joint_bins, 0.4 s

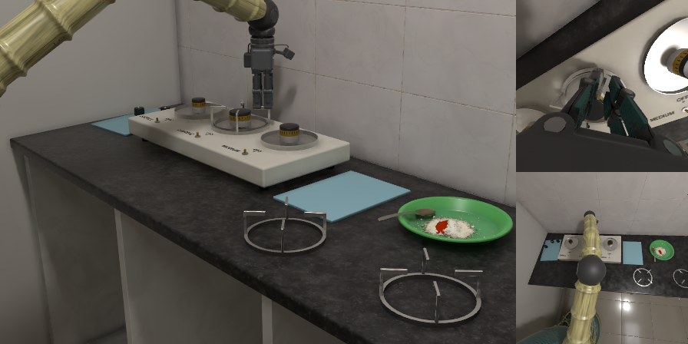R joints 130 19 15 66 -25 -68 59, 927 -346 142, -1 1 -100, -80 -60 0, 18. Torso joints 536. Base. Camera -443 -1576 597, 69 64 -34, 67 -74 -2

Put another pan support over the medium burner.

148 137 117 147 127 130 149 49 128 128 128 128
